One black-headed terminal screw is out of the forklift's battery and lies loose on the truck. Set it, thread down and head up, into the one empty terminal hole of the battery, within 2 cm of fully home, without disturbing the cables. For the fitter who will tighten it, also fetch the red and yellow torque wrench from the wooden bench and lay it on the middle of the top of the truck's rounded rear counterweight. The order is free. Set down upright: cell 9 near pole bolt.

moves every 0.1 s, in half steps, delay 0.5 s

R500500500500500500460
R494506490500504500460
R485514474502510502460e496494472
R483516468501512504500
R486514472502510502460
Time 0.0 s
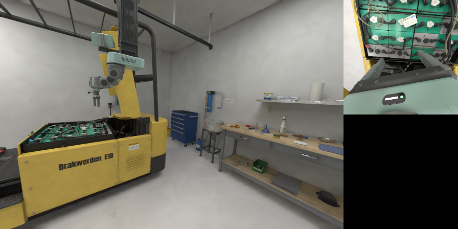C508 R241545648500600500420500560110e270469601

R489508483502508500460
R489508485502506502460
R490508488502506502463
R490504492502508502500
R489502494501510504500
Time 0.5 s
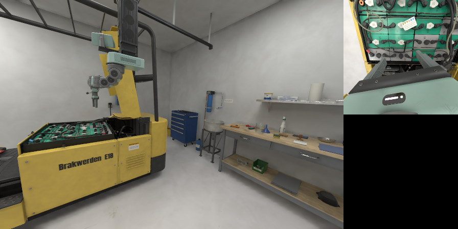C508 R238548643498600501425498566094e269468597

R491508486500506502500
R493510478500504500500
R492510480500504500500
R487514475502510502500
R479522456503518505500e505568479
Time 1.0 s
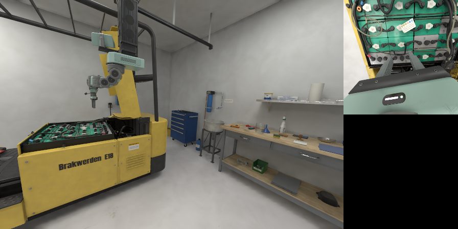C508 R235550640497600502429496571049e269469593

R469530438504522509500e593696545
R471538420504526509500e600696547
R455554367500528508500e596674538
R460592307495528503500e584670520
R473616279490534500500e567658502
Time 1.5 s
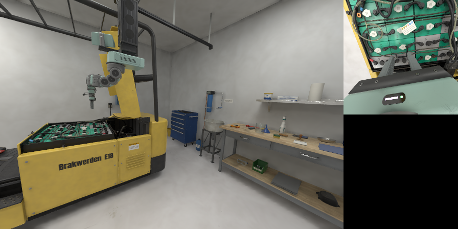C508 R232553634497600502435497576044e267468590

R485628271486538499500
R494616296484542500500
R492576357487538503500
R483546402490536506500
R489550399491536504500
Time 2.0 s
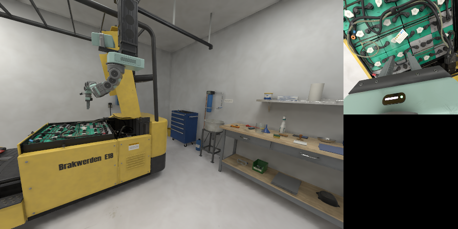C508 R221554629487599509456486589044e275490594

R495550401491536502500
R499546402492536500500
R503548400492534498500e496530452
R508548399492536498500
R513550403493536496500
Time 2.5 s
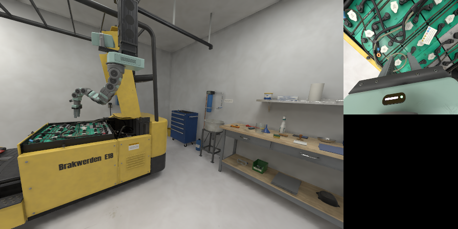C508 R218576587488599505490494599044e280512585

R519550404493536494500e499518449
R523548407495536493500e497514446
R524548411497536493500
R526554418495536493500
R527566432497534493500
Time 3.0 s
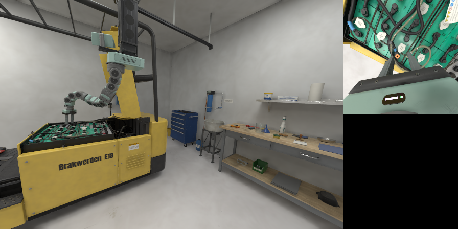C508 R218589561490599502523500597044e279521571

R525580444497528493500
R519586459499520496500
R514586474500516500500
R511574486500512500500
R508556492500508500500
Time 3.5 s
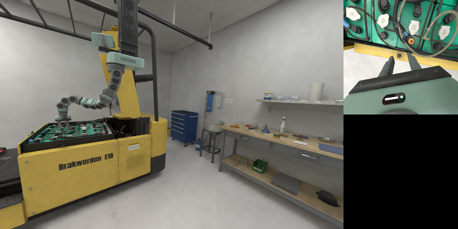C508 R224603538497600500554502584044e279528556

R503534497
R500520498500502502500
R500512500500502502500
R502506500
hold
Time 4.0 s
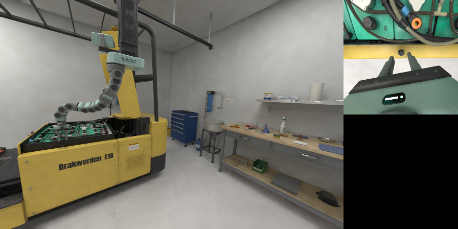C508 R229625529501600500567499574044e280539545

hold
hold
R502516500
R504530501
R504532501500502500500
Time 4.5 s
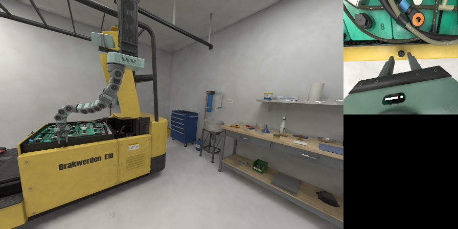C508 R229629529500600500568500573044e281541543

R498524500
R498518500
R500514500
R500508500
R498502500
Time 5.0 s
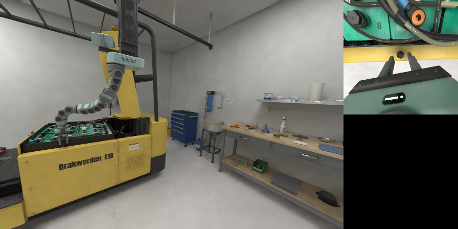C508 R230633529500600500569500573044e281542542

hold
R498498500500500500468
hold
hold
hold
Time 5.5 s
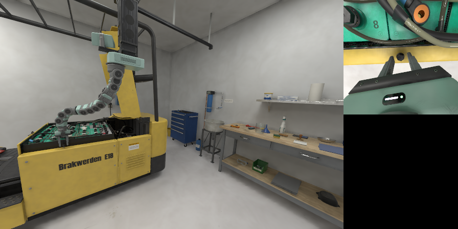C508 R230637529500600500569500572044e281544540

hold
hold
hold
hold
hold
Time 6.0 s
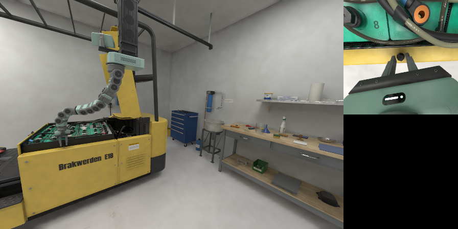C508 R230637529500600500569500572022e280543540

hold
R500478500
R498452500500502500500
R500430502500512500500
R500418502498524500500
R503416505498534498500
R500416510499540496500
R494426519500540498500e488458528
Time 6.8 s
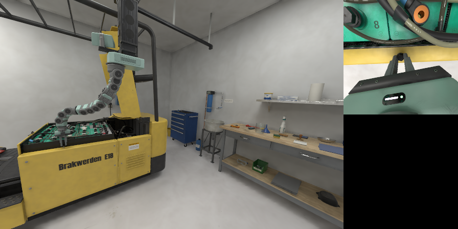C508 R230635529500600500569500572021e281543541

R492440535500540498500
R489460551498540498500
R486474564498540498500
R486484573500540498500
R484490572502536500500e492470529
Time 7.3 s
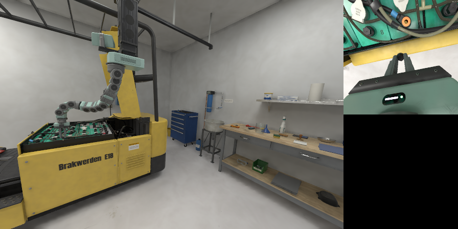C508 R230614530499600500584501555021e281536549

R485492560502530500500
R488492544500522500500
R492496529500514500500
R494496517502508502500
R496498507502504502500
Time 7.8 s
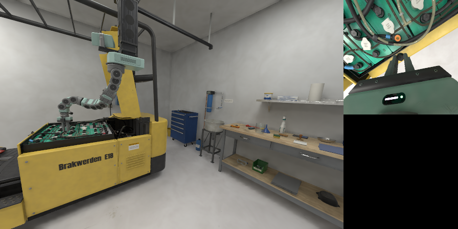C508 R226604544500600499598500521021e279529559

R499500506500502500500
hold
hold
hold
R498522500
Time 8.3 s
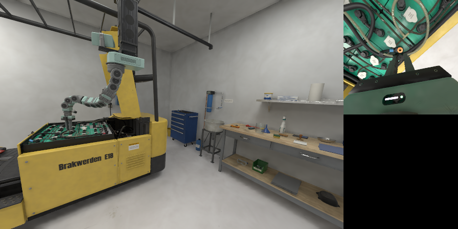C508 R224602555500600500600500503021e278525563

R496544499
R498554498
R498550498
R500538498
R500522500
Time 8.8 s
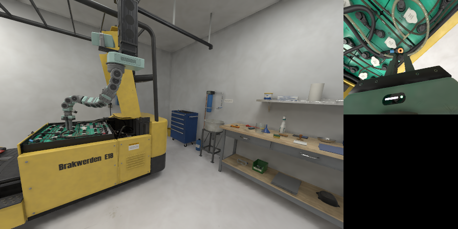C508 R224602555500600500600500502021e278525563

R502510502
hold
hold
hold
R500502498
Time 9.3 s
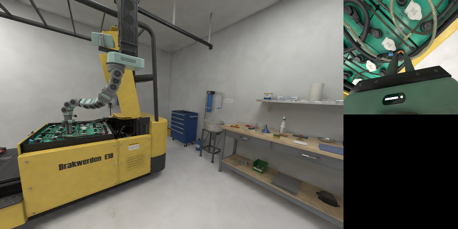C508 R223614555500600500600500502021e277530558

R498506498
R498508498
R498510500
R500512500
R500512500
R500500500
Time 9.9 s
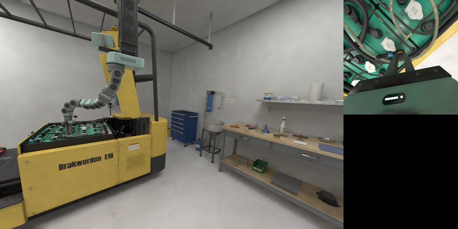C508 R223616555500600500600500502021e277531558

hold
hold
hold
hold
hold
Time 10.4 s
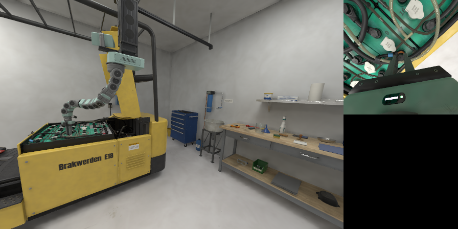C508 R223617555501600500600499502021e276531556

R502498500
R504498499
R504500499
R502504498
R500506500
R498508500
R498510500
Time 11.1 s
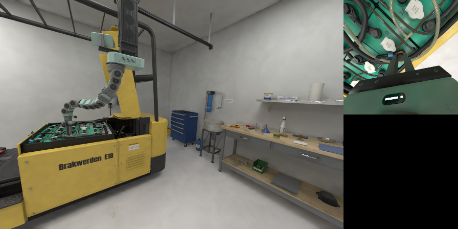C508 R223617555500600500600500502021e277531557

R500512500
R502512500
R502512500
R500500500
hold
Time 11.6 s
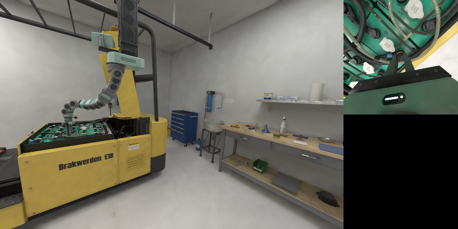C508 R223618555500600500600500502021e277532557

hold
hold
hold
hold
R500500500500500500512
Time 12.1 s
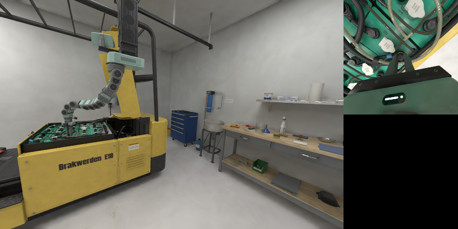C508 R223620555500600500600500502021e277532556

hold
hold
hold
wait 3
R500488500
R500474500
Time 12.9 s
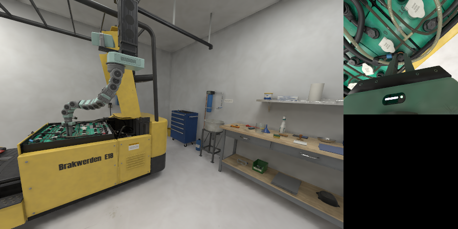C508 R223620555500600500600500502024e277532556

R500450500
R500430498500500500521
R499414485500496502500
R499410469501488506500
R501426449502472511500
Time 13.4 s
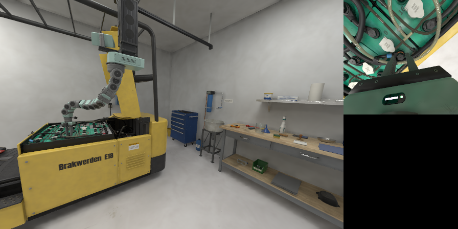C508 R223618555500600500600500502033e277532557

R502450435503456515500
R505466423502448517500
R502470416504446521500
R501472412504444521500
R503474413504446521500
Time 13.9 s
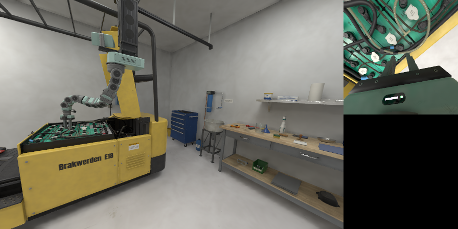C508 R223598550496600501600504508039e279525563

R501472412504446521500
R501472412505448524500
R501472410507448524500
R505472411509448524500e516508473
R504472409509448524500
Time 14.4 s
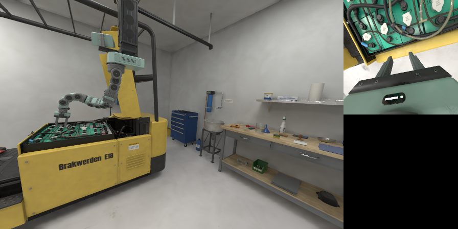C508 R224589527476597498579521558054e286524560

R503472411509450524500e513512468
R501470410509450526500e513512470
R504470409509448526500
R504470409510450529500e511510470
R504468407510452531500e513512468
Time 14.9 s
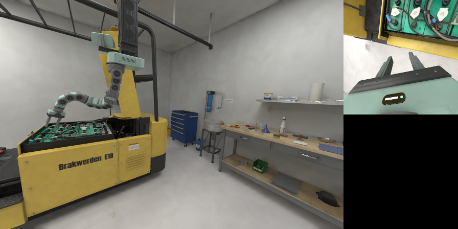C508 R225582506459591490542528586054e289525555

R506470407512454531500e511508468
R504468407511454533500e511510468
R505470411510456531500
R508472418510458529500e505502477
R504478433507466524500e505510477
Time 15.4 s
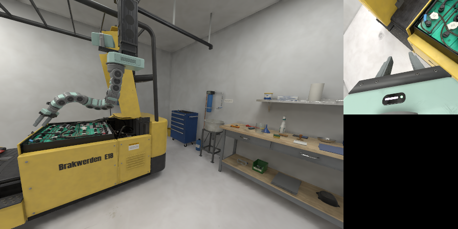C508 R226574481446580476492523597054e292527547

R505484450504474517500e504512482
R502490472502484511500
R503496488501494504500
hold
hold
